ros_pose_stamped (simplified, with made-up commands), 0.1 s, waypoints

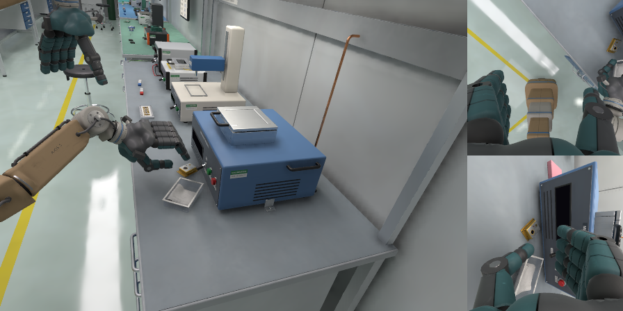R 677 -398 897, 69 -46 -55, 35 -44 82, 46, tips 0 -37 180, 43 35 183, 14 35 183, -14 35 183, -43 35 183. L 644 -63 1103, 0 0 -100, 0 -100 0, 156, tips 0 97 180, 43 -93 183, 14 -93 183, -14 -93 183, -43 -93 183. Camera 39 -860 1388, 80 31 -52, 43 -90 11
right_pose: {position: {x: 0.6767, y: -0.3978, z: 0.8968}, orientation: {x: 0.809, y: 0.346, z: 0.259, w: 0.397}}
right_gripper: {position: 0.0458}
right_thumb: {thumb_x: 0.0000, thumb_y: -0.0370, thumb_z: 0.1802}
right_index: {index_x: 0.0427, index_y: 0.0346, index_z: 0.1832}
right_middle: {middle_x: 0.0142, middle_y: 0.0346, middle_z: 0.1832}
right_ring: {ring_x: -0.0142, ring_y: 0.0346, ring_z: 0.1832}
right_little: {little_x: -0.0427, little_y: 0.0346, little_z: 0.1832}
left_pose: {position: {x: 0.6440, y: -0.0629, z: 1.1026}, orientation: {x: -1.000, y: -0.002, z: 0.002, w: 0.001}}
left_gripper: {position: 0.1564}
left_thumb: {thumb_x: 0.0000, thumb_y: 0.0966, thumb_z: 0.1802}
left_index: {index_x: 0.0427, index_y: -0.0934, index_z: 0.1834}
left_middle: {middle_x: 0.0142, middle_y: -0.0934, middle_z: 0.1834}
left_ring: {ring_x: -0.0142, ring_y: -0.0934, ring_z: 0.1834}
left_little: {little_x: -0.0427, little_y: -0.0934, little_z: 0.1834}

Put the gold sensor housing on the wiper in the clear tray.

right_pose: {position: {x: 0.6877, y: -0.3888, z: 0.8976}, orientation: {x: 0.839, y: 0.189, z: 0.379, w: 0.342}}
right_gripper: {position: 0.0468}
right_thumb: {thumb_x: 0.0000, thumb_y: -0.0366, thumb_z: 0.1800}
right_index: {index_x: 0.0427, index_y: 0.0350, index_z: 0.1833}
right_middle: {middle_x: 0.0142, middle_y: 0.0347, middle_z: 0.1833}
right_ring: {ring_x: -0.0142, ring_y: 0.0350, ring_z: 0.1832}
right_little: {little_x: -0.0427, little_y: 0.0347, little_z: 0.1832}
left_pose: {position: {x: 0.6441, y: -0.0627, z: 1.1027}, orientation: {x: -1.000, y: -0.001, z: 0.001, w: 0.000}}
